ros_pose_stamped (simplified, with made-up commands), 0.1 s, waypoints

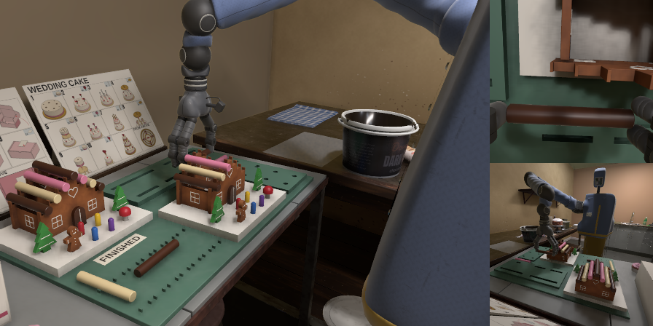R 780 -153 112, 0 1 -100, -16 99 0, 118, tips 0 -72 177, 15 68 178, -15 68 179. Camera 13 620 503, 57 -74 -36, -78 -62 4
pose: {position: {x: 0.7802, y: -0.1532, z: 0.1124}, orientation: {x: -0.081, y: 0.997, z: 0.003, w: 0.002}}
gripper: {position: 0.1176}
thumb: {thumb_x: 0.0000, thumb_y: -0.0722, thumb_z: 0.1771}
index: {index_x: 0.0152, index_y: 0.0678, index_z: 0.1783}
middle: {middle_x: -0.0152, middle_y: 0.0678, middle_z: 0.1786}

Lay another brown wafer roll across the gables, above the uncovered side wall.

pose: {position: {x: 0.7802, y: -0.1532, z: 0.1624}, orientation: {x: -0.129, y: 0.992, z: -0.001, w: 0.001}}
gripper: {position: 0.1026}
thumb: {thumb_x: 0.0000, thumb_y: -0.0700, thumb_z: 0.1774}
index: {index_x: 0.0152, index_y: 0.0655, index_z: 0.1787}
middle: {middle_x: -0.0152, middle_y: 0.0665, middle_z: 0.1790}
